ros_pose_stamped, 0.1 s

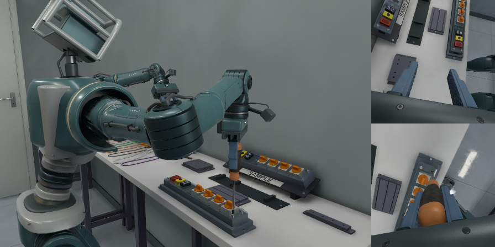R 320 -412 1046, 0 0 -100, -82 -58 0, 29. L 457 105 1122, 0 -66 -75, -100 1 0, 50. Base. Camera -197 -939 1288, 56 81 -18, 82 -57 -1
right_pose: {position: {x: 0.3200, y: -0.4118, z: 1.0462}, orientation: {x: -0.888, y: 0.461, z: 0.002, w: 0.002}}
right_gripper: {position: 0.0287}
left_pose: {position: {x: 0.4568, y: 0.1054, z: 1.1217}, orientation: {x: 0.660, y: -0.663, z: 0.249, w: 0.251}}
left_gripper: {position: 0.0505}
base: {forward: 0.0000, left: 0.0000, turn_left: 0.000}

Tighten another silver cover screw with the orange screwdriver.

right_pose: {position: {x: 0.3200, y: -0.4118, z: 1.0442}, orientation: {x: -0.741, y: 0.671, z: 0.002, w: -0.002}}
right_gripper: {position: 0.0000}
left_pose: {position: {x: 0.4571, y: 0.1051, z: 1.1216}, orientation: {x: 0.660, y: -0.663, z: 0.249, w: 0.251}}
base: {forward: 0.0000, left: -0.0001, turn_left: 0.000}
